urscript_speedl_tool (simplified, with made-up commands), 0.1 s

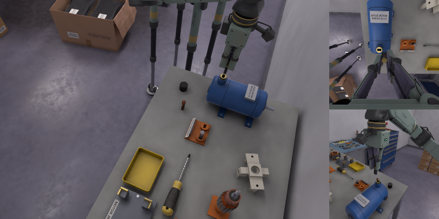R 211 540 520, 0 100 -1, -38 -1 -93, 11. Camera 768, 3 84 54, 100 -4 0

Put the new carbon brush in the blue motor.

speedl(in_tool([0.004, -0.046, 0.027, 0.00, 0.00, 0.00]), a=5)
rq_move(237)
